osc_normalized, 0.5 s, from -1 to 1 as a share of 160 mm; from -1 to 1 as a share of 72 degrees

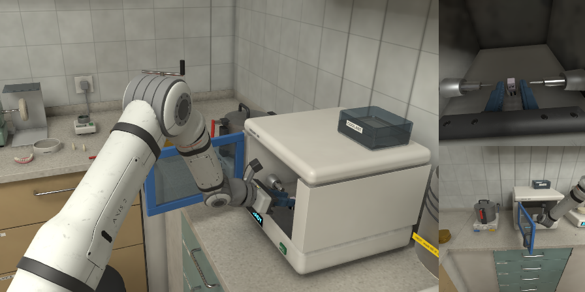R 678 398 118, 94 4 -33, 4 -100 -1, 27. Camera 158 -418 703, 33 85 -41, 93 -36 1

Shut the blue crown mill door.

[-0.538, -0.175, 0.246, 0.030, 0.025, -0.120, 0.51]
